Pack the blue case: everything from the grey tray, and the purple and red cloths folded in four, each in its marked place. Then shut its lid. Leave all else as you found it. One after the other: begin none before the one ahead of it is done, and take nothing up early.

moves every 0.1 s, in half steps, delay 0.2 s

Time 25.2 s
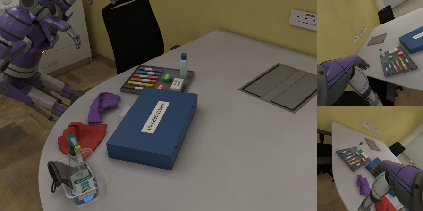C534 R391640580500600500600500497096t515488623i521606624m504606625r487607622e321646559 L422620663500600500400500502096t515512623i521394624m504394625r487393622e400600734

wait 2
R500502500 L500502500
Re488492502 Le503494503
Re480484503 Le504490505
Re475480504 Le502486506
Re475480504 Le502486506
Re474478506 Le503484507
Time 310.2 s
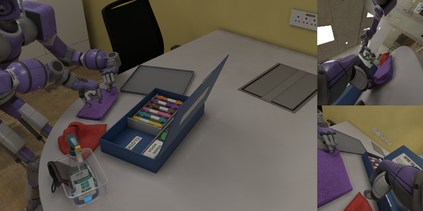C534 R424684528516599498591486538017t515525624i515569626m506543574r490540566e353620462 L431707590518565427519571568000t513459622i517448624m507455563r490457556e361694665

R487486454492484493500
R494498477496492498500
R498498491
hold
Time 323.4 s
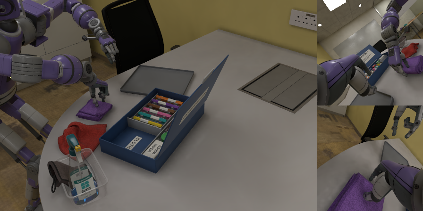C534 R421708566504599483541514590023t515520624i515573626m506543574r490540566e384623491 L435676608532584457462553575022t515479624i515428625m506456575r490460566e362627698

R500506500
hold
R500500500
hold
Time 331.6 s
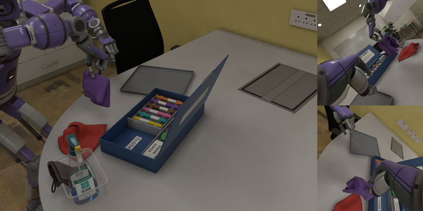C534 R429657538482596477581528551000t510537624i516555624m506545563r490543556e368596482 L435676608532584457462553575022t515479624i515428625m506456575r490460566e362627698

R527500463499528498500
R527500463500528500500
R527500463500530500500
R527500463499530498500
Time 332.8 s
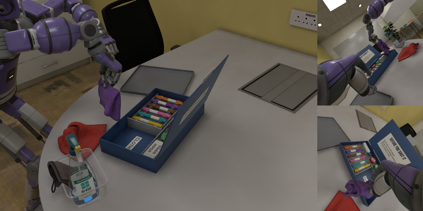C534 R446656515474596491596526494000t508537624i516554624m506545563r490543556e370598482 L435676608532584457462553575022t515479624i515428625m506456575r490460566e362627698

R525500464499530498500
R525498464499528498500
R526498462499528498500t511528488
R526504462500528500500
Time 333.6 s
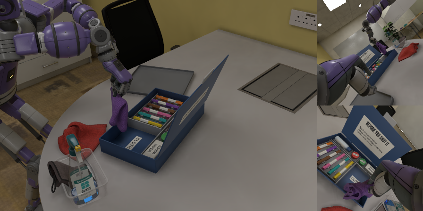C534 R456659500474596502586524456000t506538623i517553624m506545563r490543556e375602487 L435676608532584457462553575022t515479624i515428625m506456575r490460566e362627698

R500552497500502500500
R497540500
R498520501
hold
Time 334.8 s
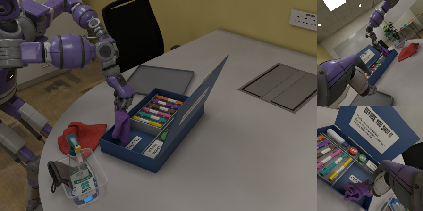C534 R457671499474596503584524451000t506538623i517553624m506545563r490543556e378607487 L435676608532584457462553575022t515479624i515428625m506456575r490460566e362627698

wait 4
R500500500500506500500t511526489i504479489
R500500500499512498500t511524491i504481491
R500502500497520497500t511522492i503483492
R499502498497524497500t511520493i503484493
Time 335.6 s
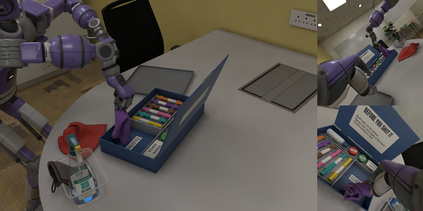C534 R457671498474596503583524450000t506538623i517553624m506545563r490543556e378607487 L435676608532584457462553575022t515479624i515428625m506456575r490460566e362627698

R499500498497526497500t511519494i503485494
R500500500497526497500t510518494i501486494
R498502501496528498500t508517494i497487494
R497502500497528500500e507492518
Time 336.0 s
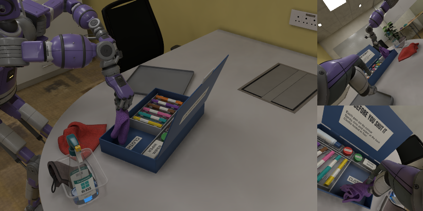C534 R457671498477597506574522437000t509538623i522553624m506545563r490543556e378607488 L435676608532584457462553575022t515479624i515428625m506456575r490460566e362627698

R499502498497526497500
R499500498497526497500t511516495i501487495
R499500498499522498500t511516495i501488495
R500500500497516500500
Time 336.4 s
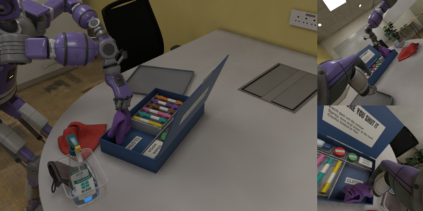C534 R457672498480598508561519423000t505538623i517553624m506545563r490543556e380606491 L435676608532584457462553575022t515479624i515428625m506456575r490460566e362627698

hold
hold
hold
hold
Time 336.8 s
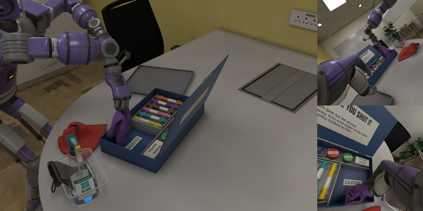C534 R457672498482598509551517416000t504538623i517553624m506545563r490543556e381606493 L435676608532584457462553575022t515479624i515428625m506456575r490460566e362627698

hold
hold
hold
hold
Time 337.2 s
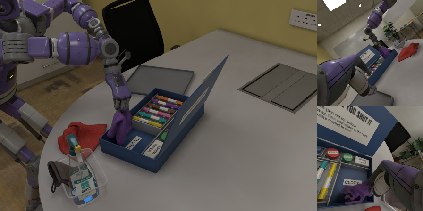C534 R457672498482598509551517416000t504538623i517553624m506545563r490543556e381606493 L435676608532584457462553575022t515479624i515428625m506456575r490460566e362627698

hold
hold
hold
hold
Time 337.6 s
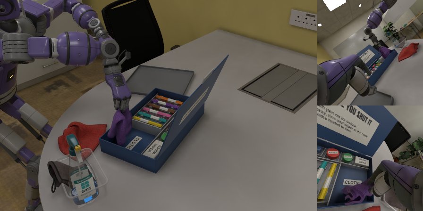C534 R457672498482598509552517416000t504538623i517553624m506545563r490543556e381606493 L435676608532584457462553575022t515479624i515428625m506456575r490460566e362627698

hold
hold
hold
hold
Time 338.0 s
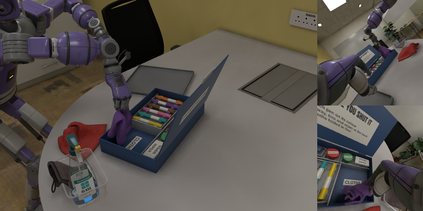C534 R457672498482598509552517416000t504538623i517553624m506545563r490543556e381606493 L435676608532584457462553575022t515479624i515428625m506456575r490460566e362627698

hold
R495504504502506499500
R491506508502512499500
R484512513500518500500
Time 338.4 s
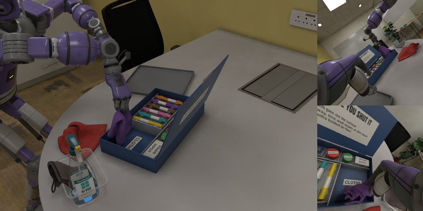C534 R457672498482598509552517416000t504538623i517553624m506545563r490543556e381606493 L435676608532584457462553575022t515479624i515428625m506456575r490460566e362627698

R481516515498520501500
R483522514500516500500
R489522509500510500500
R502522499
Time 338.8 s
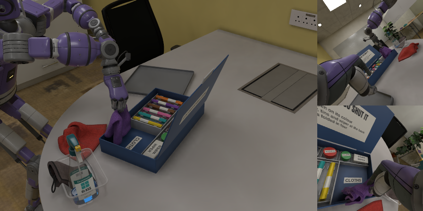C534 R454674501483598511542517411000t504538623i517553624m506545563r490543556e381606494 L435676608532584457462553575022t515479624i515428625m506456575r490460566e362627698

R515522493
R521522488
R523522487502500499500
R522520485e510532502
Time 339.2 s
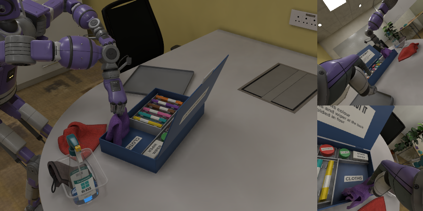C534 R454679501484598512538517409000t504538623i517553624m506545563r490543556e383609494 L435676608532584457462553575022t515479624i515428625m506456575r490460566e362627698

R522520485500502497500
R523520487
R521520488499500496500e509534505
R520522489
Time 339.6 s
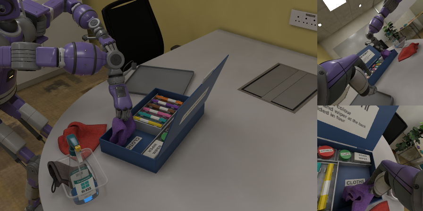C534 R459683498485598513537518409000t504538623i517553624m506545563r490543556e385615496 L435676608532584457462553575022t515479624i515428625m506456575r490460566e362627698

R519524485499500496500
R518524488501500494500
R518522491501502494500
R517526492499502496500
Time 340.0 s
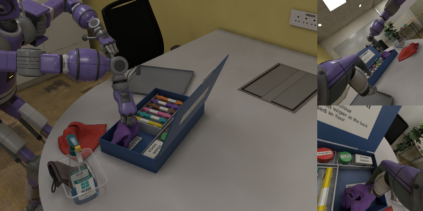C534 R463688495487598512538517409000t504539623i517553624m506545563r490543556e387621497 L435676608532584457462553575022t515479624i515428625m506456575r490460566e362627698

R515526490498500494500
R512528490497500493500
R512526490498502491500
R512528493499502493500
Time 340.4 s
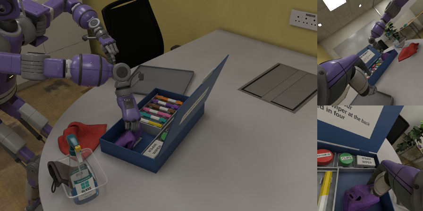C534 R467693493490599512538515409000t504539623i517553624m506545563r490543556e388626499 L435676608532584457462553575022t515479624i515428625m506456575r490460566e362627698

R511530494498500494500
R509530495497500493500
R506530495497500493500
R505526496498500494500
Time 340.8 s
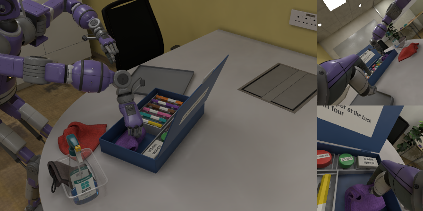C534 R470699492495599511538512408000t504539623i517553624m506545563r490543556e389630500 L435676608532584457462553575022t515479624i515428625m506456575r490460566e362627698

R503520497
R503510500499500498500
hold
hold
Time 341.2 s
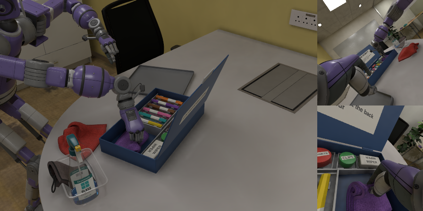C534 R471704491499600509538509408000t504539623i516553624m506545563r490543556e389633501 L435676608532584457462553575022t515479624i515428625m506456575r490460566e362627698

hold
R500502497t512514497i502489496m500500501r500500501
R502502493t512506499i501496498m500498503r500499504
R504502492t511494501i499507500m500500506r500500507
R502502493t511496502i499505501m500499506r500498509
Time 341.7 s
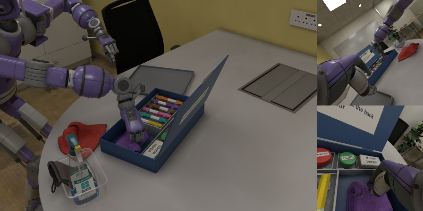C534 R471704490500600509538508408000t504539623i517554625m506545563r490543556e389634501 L435676608532584457462553575022t515479624i515428625m506456575r490460566e362627698

R502498493t512491502i498510501m500500505
R504494492t507494501i498506501m500500502
R502490493t505489500i498511500m500500502
R502484496t501498500i500502500m500500502
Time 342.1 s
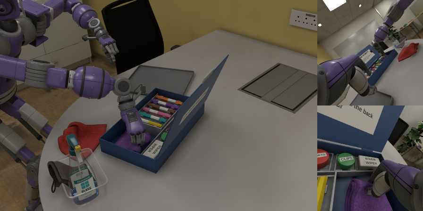C534 R472704489500600509538508408006t515531625i516562626m507543570r490541566e389634501 L435676608532584457462553575022t515479624i515428625m506456575r490460566e362627698

R500472497t498496500i500504500
R500462500m500500502
R500460500t498498500m500500502e498470494
R498462504
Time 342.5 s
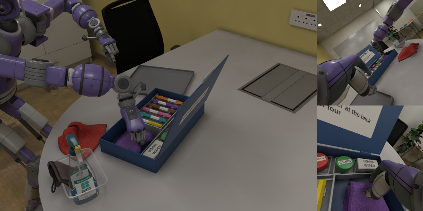C534 R472700488500600509538508408015t517526625i515568626m507543572r490541566e389633501 L435676608532584457462553575022t515479624i515428625m506456575r490460566e362627698

R493454508499496498500
R485446510495490497500
R474444513489482496500
R467452519486476496500
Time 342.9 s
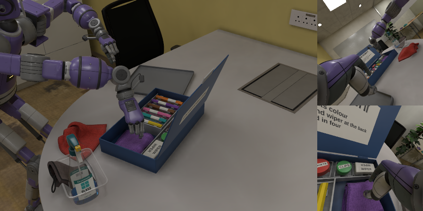C534 R471691489500600508540507409017t516524625i515570626m507543574r490541566e388626498 L435676608532584457462553575022t515479624i515428625m506456575r490460566e362627698

R463462522485474497500e466444463
R462468520485472497500
R470478517488478497500
R478484510493484498500
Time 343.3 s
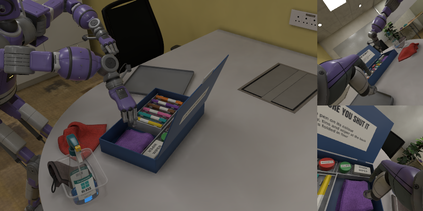C534 R465681492503600498555496417017t516524625i515570626m507543574r490541566e381614489 L435676608532584457462553575022t515479624i515428625m506456575r490460566e362627698

R488492507497492500500
hold
hold
R500500500500500500500
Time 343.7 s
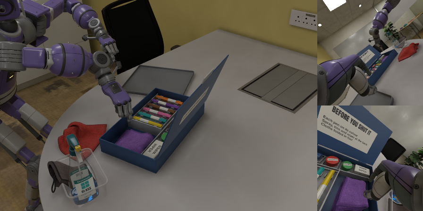C534 R460678494505600493563491423017t516524625i515570626m507543574r490541566e377609485 L435676608532584457462553575022t515479624i515428625m506456575r490460566e362627698

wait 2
R492502496500496500500 L503502485507502502500
R483502495501494502500 L508502468514506504500t500499500i500501500e547478488
R477502493503492500500 L511504456517508505500
R478502495503492500500 L512502454515508503500
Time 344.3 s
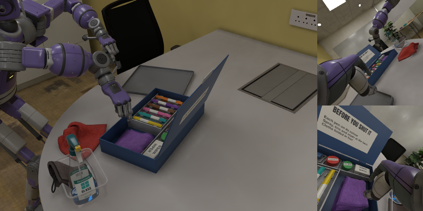C534 R460678494506600493564491424017t516524625i515570626m507543574r490541566e376609484 L436676608531585458462552577022t515479624i515428625m506456575r490460566e364625698

R475502494501490502500 L512504454517506505500
R472500494501490502500 L517504451521506504500t500498500i500503500
R465502492504488502500 L522506438527508504500t501493499i501507499m500500498r500500498e580590456
R458504490504486502500 L523506423529508507500t500498500i500502500m501500500r499500500e599604431
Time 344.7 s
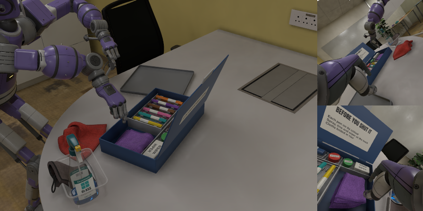C534 R455679493505600495569493428017t516524625i515570626m507543574r490541566e372608479 L437677598526591467465541584020t515478624i515428625m506456575r490460566e376628694

R456504489504484502500e452508456 L516508411527502512500t500501500i500499500r500500501
R457502491504484502500e452516456 L506510411521492514500m500500501r500500501
R457504491504484502500e451522458 L492514414513482516500
R457502491504484502500 L485514417507474515500
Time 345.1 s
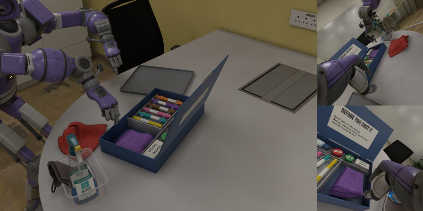C534 R447679491505600498575495435017t516524625i515570626m507543574r490541566e364608472 L441678584519597483467522592016t515475624i515431625m507457574r490460566e395647681

R456504489504484502500 L482514420503470516500
R458502490504484502500 L482514423503468516500
R458504490503484503500 L483516424503468516500
R457504491503484503500 L482516423503468516500
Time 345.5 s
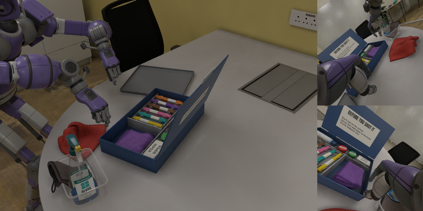C534 R438680489504600501583497444017t516524625i515570626m507543574r490541566e353611464 L439681566509599492450511586018t515477624i516430625m506457574r490460566e409657662

R456504489504486502500e450520476 L482516427500470516500
R457502488504486502500e443524474 L483516434497470512500
R458502490504484502500 L486520447493468511500
R457502491505484503500 L488520456490468510500
